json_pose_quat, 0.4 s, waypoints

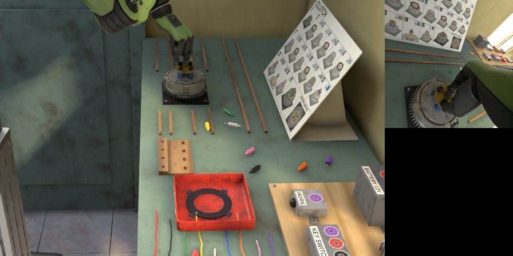R 378 -507 114, 1 -1 -100, -58 -82 0, 4, tips 12 34 125, 16 60 125, 6 45 63, -10 43 56. Base. Camera -1148 -604 814, 85 3 -53, 5 -100 3
{"arm": {"position": [0.378, -0.507, 0.114], "rotation": [0.002, 0.953, -0.303, 0.006], "gripper": 0.004, "thumb": [0.012, 0.034, 0.125], "index": [0.016, 0.060, 0.125], "middle": [0.006, 0.045, 0.063], "ring": [-0.010, 0.043, 0.056]}, "base": [0.000, 0.000, 0.000]}

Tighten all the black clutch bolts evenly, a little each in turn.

{"arm": {"position": [0.363, -0.525, 0.121], "rotation": [0.029, 0.995, 0.058, -0.075], "gripper": 0.007, "thumb": [0.014, 0.031, 0.125], "index": [0.015, 0.062, 0.125], "middle": [0.006, 0.044, 0.069], "ring": [-0.010, 0.040, 0.063]}}
